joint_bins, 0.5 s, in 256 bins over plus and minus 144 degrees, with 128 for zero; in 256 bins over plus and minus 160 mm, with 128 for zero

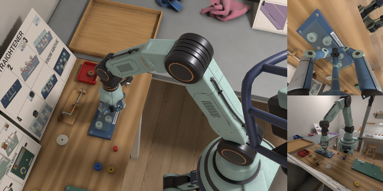R joints 30 21 108 8 43 -135, 382 -233 58, 0 0 -100, -16 99 0, 19, tips 0 -18 146, 15 7 146, -15 10 146. Torso joints 209. Base. Camera 327 500 1242, -5 -55 -83, -100 2 4

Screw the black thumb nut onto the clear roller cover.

128 128 129 128 127 181 7 128 128 128 128 129 128 128 128 128 128 128 128 128
